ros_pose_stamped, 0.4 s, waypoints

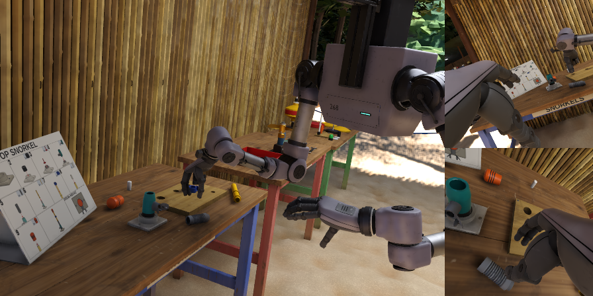R 403 -350 100, 4 18 -98, 19 -97 -17, 48, tips 15 15 124, 23 79 125, 5 78 125, -11 40 67, -27 38 59. L 389 182 202, 17 -64 -75, -52 59 -62, 96, tips 15 12 123, 26 -105 124, 5 -106 125, -16 -106 122, -40 -102 103. Base. Camera 1113 832 587, -55 -80 -22, -83 54 11
right_pose: {position: {x: 0.4029, y: -0.3504, z: 0.0996}, orientation: {x: -0.991, y: -0.096, z: -0.030, w: 0.089}}
right_gripper: {position: 0.0485}
right_thumb: {thumb_x: 0.0151, thumb_y: 0.0150, thumb_z: 0.1242}
right_index: {index_x: 0.0233, index_y: 0.0786, index_z: 0.1255}
right_middle: {middle_x: 0.0050, middle_y: 0.0783, middle_z: 0.1251}
right_ring: {ring_x: -0.0113, ring_y: 0.0400, ring_z: 0.0665}
right_little: {little_x: -0.0271, little_y: 0.0378, little_z: 0.0590}
left_pose: {position: {x: 0.3895, y: 0.1823, z: 0.2023}, orientation: {x: 0.284, y: -0.891, z: 0.355, w: 0.016}}
left_gripper: {position: 0.0960}
left_thumb: {thumb_x: 0.0150, thumb_y: 0.0120, thumb_z: 0.1231}
left_index: {index_x: 0.0259, index_y: -0.1054, index_z: 0.1244}
left_middle: {middle_x: 0.0050, middle_y: -0.1062, middle_z: 0.1253}
left_ring: {ring_x: -0.0161, ring_y: -0.1064, ring_z: 0.1217}
left_little: {little_x: -0.0397, little_y: -0.1020, little_z: 0.1032}
base: {forward: 0.0000, left: 0.0000, turn_left: 0.000}

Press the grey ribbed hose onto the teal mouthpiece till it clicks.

right_pose: {position: {x: 0.3771, y: -0.3313, z: 0.0836}, orientation: {x: -0.991, y: -0.060, z: 0.080, w: 0.086}}
right_gripper: {position: 0.0479}
right_thumb: {thumb_x: 0.0152, thumb_y: 0.0150, thumb_z: 0.1245}
right_index: {index_x: 0.0235, index_y: 0.0782, index_z: 0.1253}
right_middle: {middle_x: 0.0050, middle_y: 0.0790, middle_z: 0.1248}
right_ring: {ring_x: -0.0113, ring_y: 0.0393, ring_z: 0.0660}
right_little: {little_x: -0.0273, little_y: 0.0379, little_z: 0.0589}
left_pose: {position: {x: 0.3898, y: 0.1822, z: 0.2017}, orientation: {x: 0.285, y: -0.891, z: 0.353, w: 0.015}}
base: {forward: -0.0005, left: -0.0002, turn_left: -0.001}
